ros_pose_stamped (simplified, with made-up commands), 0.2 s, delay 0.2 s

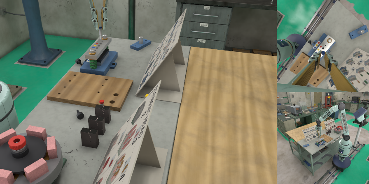R 442 -400 1056, -6 -3 -100, 52 -86 0, 17. Base. Camera -727 -860 1515, 81 18 -56, 24 -97 2
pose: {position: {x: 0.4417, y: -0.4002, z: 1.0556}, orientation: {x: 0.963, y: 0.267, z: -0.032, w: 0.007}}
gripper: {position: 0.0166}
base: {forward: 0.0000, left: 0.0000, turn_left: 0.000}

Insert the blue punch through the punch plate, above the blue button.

pose: {position: {x: 0.3988, y: -0.4021, z: 1.0520}, orientation: {x: 0.960, y: 0.262, z: 0.095, w: -0.025}}
gripper: {position: 0.0004}
base: {forward: 0.0001, left: 0.0000, turn_left: 0.000}
